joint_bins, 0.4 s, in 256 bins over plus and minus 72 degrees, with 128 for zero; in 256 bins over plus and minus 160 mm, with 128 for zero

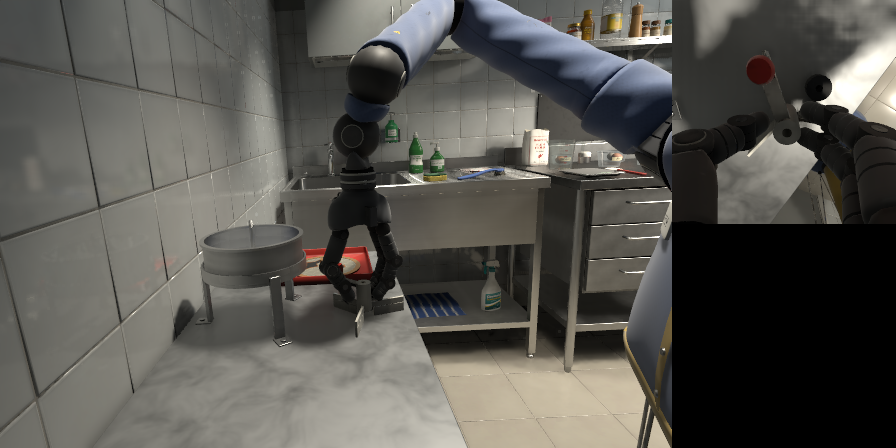R joints 129 25 -118 127 -61 21 -38, 579 -54 875, 1 0 -100, -68 -73 0, 29, tips 0 -27 176, 15 26 178, -15 24 178. Torso joints 488. Camera 345 583 1147, 39 -89 -22, -92 -39 -5

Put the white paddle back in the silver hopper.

128 128 128 128 128 128 128 27 128 132 128 128 124 128 128 123 128 128
